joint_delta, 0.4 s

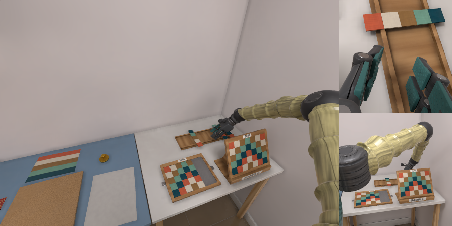R joints 105 35 26 65 0 -48 75, 913 -369 84, 14 55 -82, 98 -20 3, 45. Torso joints 735. Base. Camera 139 -5 802, 83 -3 -56, -4 -100 0

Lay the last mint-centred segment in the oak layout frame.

R504487442470581655722500 T502 B500500500
